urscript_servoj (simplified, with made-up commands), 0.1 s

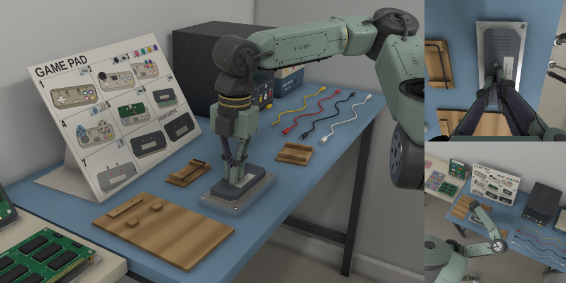R joints 67 108 -80 129 -69 86 150, 585 7 51, 0 0 -100, -100 -5 0, 5. Torso joints 570. Base. Camera 152 703 487, 52 -75 -41, -82 -57 0
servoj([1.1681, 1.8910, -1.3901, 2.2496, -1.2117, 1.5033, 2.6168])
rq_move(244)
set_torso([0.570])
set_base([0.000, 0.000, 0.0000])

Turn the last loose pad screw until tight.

servoj([1.1684, 1.8921, -1.3919, 2.2459, -1.2060, 1.5065, 2.6226])
rq_move(255)
set_base([0.000, 0.000, 0.0003])
